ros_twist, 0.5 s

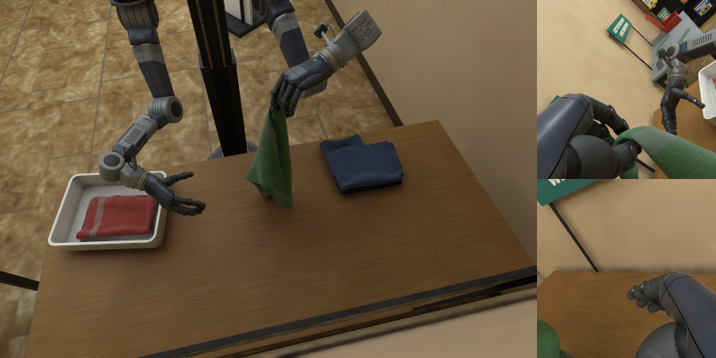R 598 -129 324, -19 86 -48, 98 21 -2, 96, tips 15 -12 123, 21 106 124, 4 106 125, -13 107 122, -28 103 103. L 543 155 550, 25 -36 -90, -16 90 -41, 0, tips 25 -57 120, 20 -74 125, 5 -45 125, -13 -56 122, -28 -58 109. Base. Camera 1041 16 1079, -50 9 -86, 20 98 -1

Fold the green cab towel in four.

right_twist: {linear: {x: 0.020, y: 0.010, z: -0.011}, angular: {x: 0.13, y: 0.03, z: 0.21}}
right_gripper: {position: 0.096}
right_thumb: {thumb_x: 0.000, thumb_y: 0.000, thumb_z: 0.000}
right_index: {index_x: 0.000, index_y: 0.000, index_z: 0.000}
right_middle: {middle_x: 0.000, middle_y: 0.000, middle_z: 0.000}
right_ring: {ring_x: 0.000, ring_y: 0.000, ring_z: 0.000}
right_little: {little_x: -0.003, little_y: 0.003, little_z: -0.002}
left_twist: {linear: {x: -0.016, y: -0.025, z: 0.008}, angular: {x: 0.07, y: -0.01, z: -0.41}}
left_gripper: {position: 0.000}
left_thumb: {thumb_x: 0.000, thumb_y: 0.000, thumb_z: 0.000}
left_index: {index_x: 0.000, index_y: 0.000, index_z: 0.000}
left_middle: {middle_x: 0.000, middle_y: 0.000, middle_z: 0.000}
left_ring: {ring_x: 0.000, ring_y: 0.000, ring_z: 0.000}
left_little: {little_x: 0.000, little_y: 0.000, little_z: 0.000}
cmd_vel: {linear: {x: 0.000, y: 0.000}, angular: {z: 0.000}}
